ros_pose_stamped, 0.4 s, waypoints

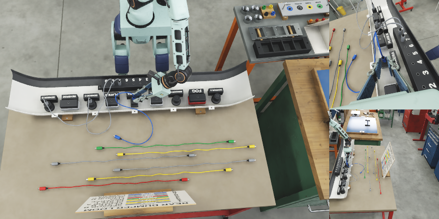R 471 -33 84, 0 -70 -71, -100 0 0, 22. Base. Camera 1132 -18 1397, -41 8 -91, 8 100 5
pose: {position: {x: 0.4712, y: -0.0331, z: 0.0837}, orientation: {x: 0.654, y: -0.653, z: 0.269, w: 0.270}}
gripper: {position: 0.0216}
base: {forward: 0.0000, left: 0.0000, turn_left: 0.000}

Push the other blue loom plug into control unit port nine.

pose: {position: {x: 0.4733, y: -0.0049, z: 0.1336}, orientation: {x: 0.668, y: -0.645, z: 0.270, w: 0.257}}
gripper: {position: 0.0247}
base: {forward: 0.0001, left: 0.0000, turn_left: 0.000}
